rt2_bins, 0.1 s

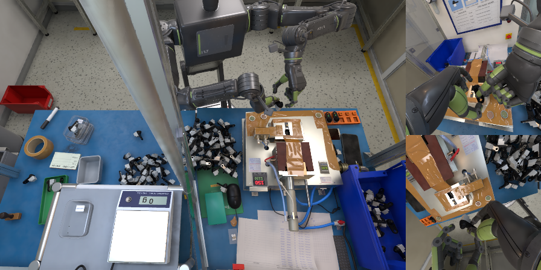R 445 153 247, -20 90 -38, 9 -37 -92, 0, tips 15 38 125, 16 55 126, 7 44 64, -10 42 57, -22 41 52. L 450 170 265, 16 -33 -93, -97 -23 -8, 40, tips 15 -9 117, 15 -84 117, 6 -43 74, -10 -40 66, -22 -39 59. Base. Camera 858 -214 1014, -41 7 -91, 24 97 -3

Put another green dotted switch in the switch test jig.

0 128 128 128 128 128 128 255 128 128 128 128 128 128 128 128 128 128 128 128 128 128 128 129 127 123 132 128 128 150 128 128 128 128 128 128 128 128 128 128 128 128 128 128 128 128 128 128
